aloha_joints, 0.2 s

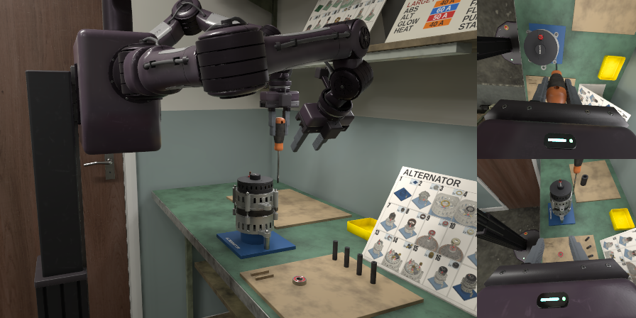R joints 93 82 -83 105 -77 43 33, 432 -271 366, 0 71 -71, 100 0 0, 50. L joints 132 3 -129 85 -59 45 79, 521 17 367, 0 0 -100, 100 -2 0, 32. Torso joints 887. Base. Camera -87 -1055 494, 40 90 -17, 91 -40 0
[2.310, 0.057, -2.245, 1.478, -1.023, 0.785, 1.371, 0.29, 1.628, 1.423, -1.442, 1.835, -1.348, 0.756, 0.571, 0.45, 0.887, 0.000, 0.000, 0.000]

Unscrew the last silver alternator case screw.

[2.331, 0.044, -2.299, 1.462, -0.975, 0.821, 0.906, 0.21, 1.627, 1.422, -1.443, 1.836, -1.346, 0.754, 0.573, 0.45, 0.888, 0.000, 0.000, 0.000]
